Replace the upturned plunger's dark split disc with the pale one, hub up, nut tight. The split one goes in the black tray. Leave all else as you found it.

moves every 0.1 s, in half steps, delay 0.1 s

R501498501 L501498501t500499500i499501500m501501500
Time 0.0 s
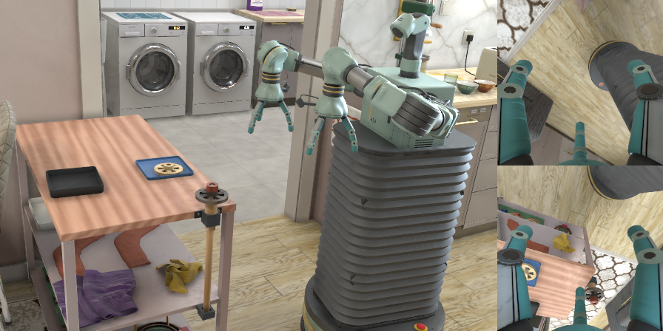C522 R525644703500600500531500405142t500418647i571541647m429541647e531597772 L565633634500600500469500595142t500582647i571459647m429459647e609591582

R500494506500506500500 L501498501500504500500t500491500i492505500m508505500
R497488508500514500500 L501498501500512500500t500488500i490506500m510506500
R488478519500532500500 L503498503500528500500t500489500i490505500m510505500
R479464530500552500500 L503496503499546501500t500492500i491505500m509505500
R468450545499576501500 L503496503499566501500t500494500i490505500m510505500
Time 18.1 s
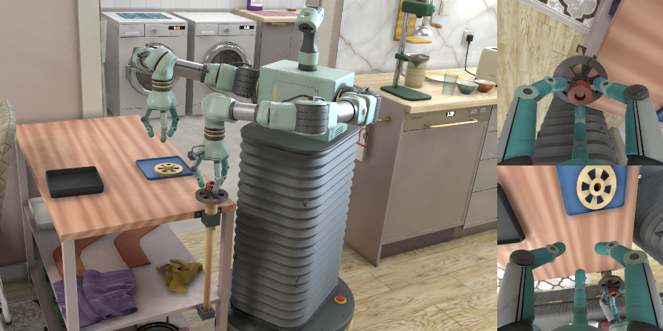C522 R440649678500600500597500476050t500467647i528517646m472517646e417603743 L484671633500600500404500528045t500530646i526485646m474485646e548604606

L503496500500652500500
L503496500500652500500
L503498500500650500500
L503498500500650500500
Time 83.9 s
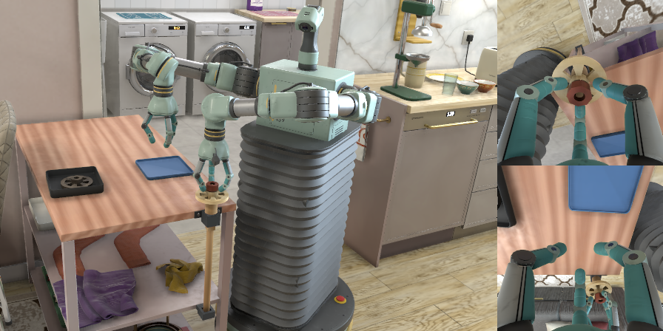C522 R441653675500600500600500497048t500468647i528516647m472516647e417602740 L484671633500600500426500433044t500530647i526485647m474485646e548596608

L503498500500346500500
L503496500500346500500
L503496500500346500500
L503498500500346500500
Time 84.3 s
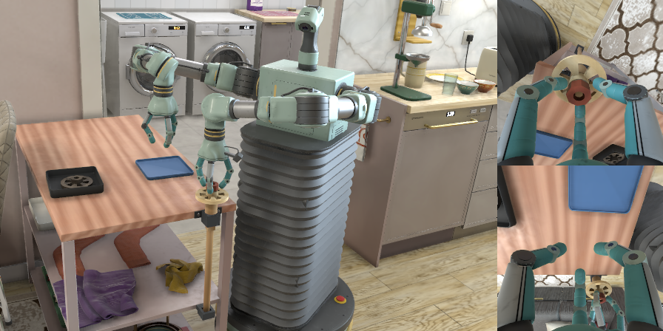C522 R441653675500600500600500497048t500468647i528516647m472516647e417602740 L484671633500600500498500400044t500530647i526485647m474485646e548599607

L503498500500346500500
L501498501501348501500
L501498501501348501500
L503496500500358500500
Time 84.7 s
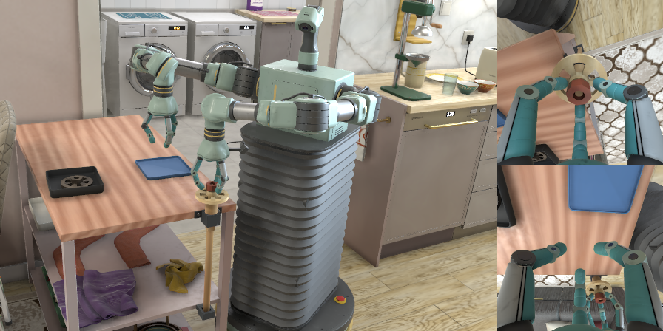C522 R441653675500600500600500497048t500468647i528516647m472516647e417602740 L484671633500600500571500430044t500530647i526485647m474485646e548603606

L504496502500382500500e496532498
L504498502500408500500e497544497
Re500500497 L503498503499424501500e496586498
L503498500499432501500e491622505
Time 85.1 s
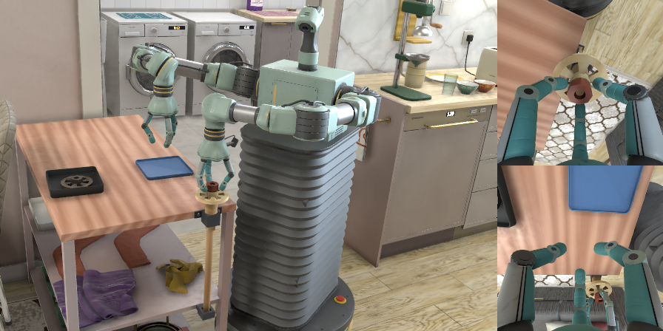C522 R441653675500600500600500497048t500468647i528516647m472516647e417602740 L484671633500600500599500485044t500530647i526485647m474485646e548608605

L503498500500428500500
L503498500500422500500
L503498500501432501500
L504498502501454501500
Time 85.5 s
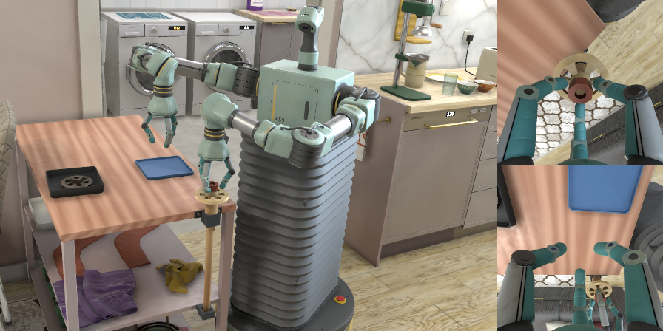C522 R441653675500600500600500497048t500468647i528516647m472516647e417601741 L484671633500600500597500523044t500530647i526485647m474485646e547626606

L504498502
hold
hold
hold
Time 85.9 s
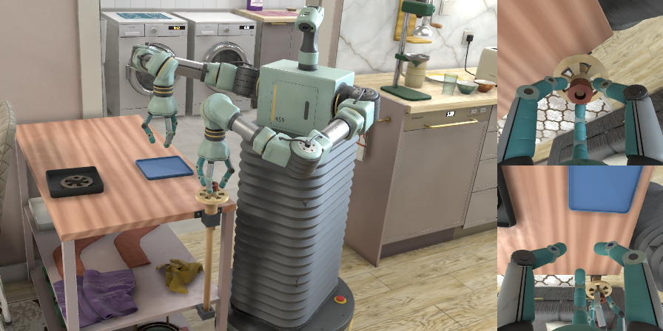C522 R441653675500600500600500497048t500468647i528516647m472516647e417601741 L484671633499600500593501537044t500530647i526485647m474485646e546634609

Lt500498500i498501500m501501500
Lt500495500i495503500m508505500
Lt500495500m509505500
Lt500495500i495503500m504502500
Lt500495500i495503500
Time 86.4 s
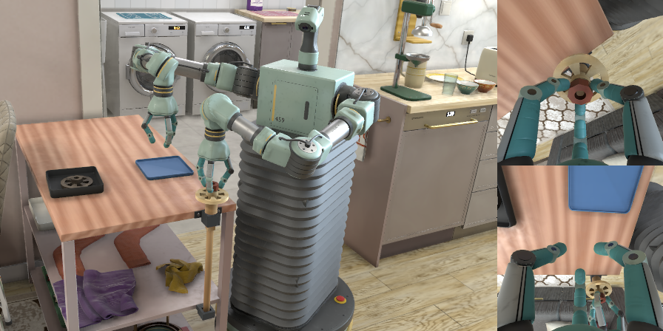C522 R441653675500600500600500497048t500468647i528516647m472516647e417601741 L484671633499600500593501537035t500526647i522487647m480488647e546634609

Lt500491497i488506495m512507495
Lt500480490i475514485m526515484
Lt500476487i470517480m531518479
hold
L503496500499526499500i472517481
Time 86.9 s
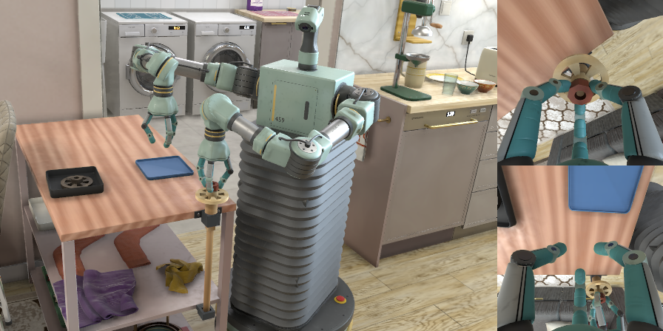C522 R441653675500600500600500497048t500468647i528516647m472516647e417601741 L484671633499600500593501537030t500523646i520488646m482489646e546634609

L503496500499560499500i472518481
L503496500499598499500e506456486
L503496500500626500500
L503496500500644500500t500476487i471519480m530518479
